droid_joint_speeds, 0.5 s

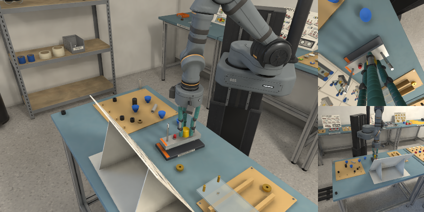R joints -30 92 39 135 -4 8 58, 324 -159 69, 0 0 -100, -87 49 0, 32. Torso joints 869. Base. Camera 1089 20 678, -79 -30 -54, -37 93 2

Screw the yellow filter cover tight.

[-0.09, 0.09, 0.01, -0.06, 0.05, 0.05, 1.46, 0.79, 0.000, 0.000, 0.000, 0.000]
